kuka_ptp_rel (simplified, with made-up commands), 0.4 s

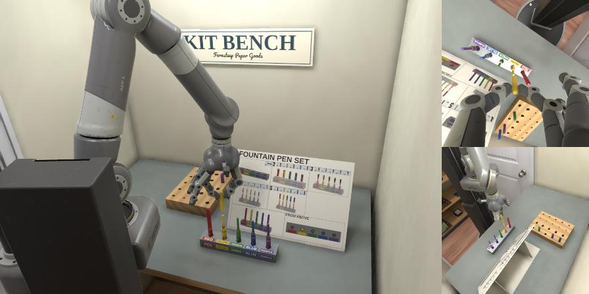R joints 35 16 -10 132 -2 42 -163, 332 -253 226, -1 7 -100, -18 98 7, 9, tips 0 -19 176, 30 95 176, 0 13 178, -30 99 175. Torso joints 884. Base. Camera -603 -365 875, 89 10 -45, 8 -100 -6

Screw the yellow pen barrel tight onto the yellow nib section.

PTP_REL {A1 0.01, A2 2.92, A3 0.63, A4 1.28, A5 1.94, A6 -5.93, A7 1.68}
GRIP(0.0)
